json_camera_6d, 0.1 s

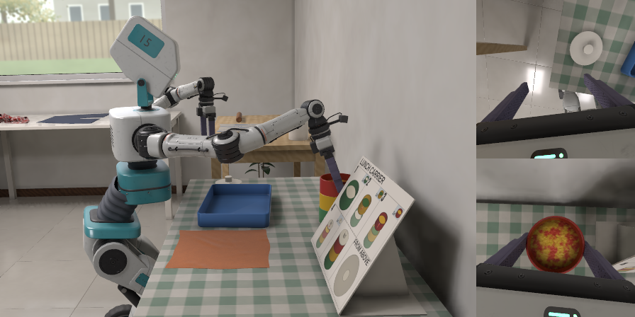R 332 80 1566, 37 92 16, -13 23 -97, 117. L -134 -74 2139, 3 98 22, 31 20 -93, 128. Base. Camera 571, -3 -98 -22
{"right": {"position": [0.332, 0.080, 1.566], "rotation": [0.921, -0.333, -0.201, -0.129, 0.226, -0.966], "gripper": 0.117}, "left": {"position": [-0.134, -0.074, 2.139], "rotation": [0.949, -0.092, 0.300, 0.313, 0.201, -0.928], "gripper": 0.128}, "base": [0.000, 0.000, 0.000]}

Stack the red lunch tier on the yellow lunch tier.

{"right": {"position": [0.331, 0.081, 1.567], "rotation": [0.922, -0.332, -0.201, -0.129, 0.226, -0.966], "gripper": 0.109}, "left": {"position": [-0.135, -0.074, 2.139], "rotation": [0.949, -0.093, 0.300, 0.313, 0.201, -0.928], "gripper": 0.128}, "base": [0.000, 0.000, 0.000]}
